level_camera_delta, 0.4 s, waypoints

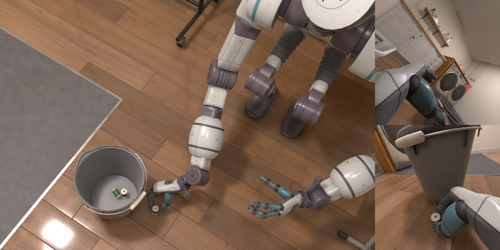R 7 1884 543, -26 78 -57, -91 0 41, 10, tips 21 41 152, 30 73 154, 6 71 153. L 396 1565 522, -91 0 42, 40 30 87, 119, tips 21 13 152, 30 -130 154, 6 -130 154. Camera 1913, 7 89 45, 100 -8 0

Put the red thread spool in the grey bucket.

R536366512500500500490t501506499i500494498m500500500 L500500500
